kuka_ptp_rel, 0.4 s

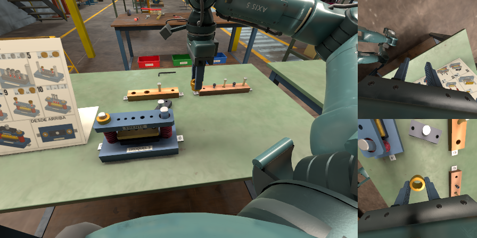R joints 118 62 -99 105 -74 102 -22, 419 -307 152, 0 -1 -100, 91 -42 0, 35. L joints 137 65 -107 99 113 -113 -35, 389 360 239, 0 0 -100, 94 34 0, 40. Torso joints 298. Base. Head -32 43. Camera 100 -44 381, 62 -39 -68, -53 -85 0

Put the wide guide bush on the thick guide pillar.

R: PTP_REL {A1 3.63, A2 -11.43, A3 2.10, A4 4.98, A5 8.15, A6 -2.34, A7 16.57}
R: GRIP(26.4)
L: PTP_REL {A1 0.00, A2 -0.07, A3 0.01, A4 -0.04, A5 0.02, A6 -0.01, A7 0.03}
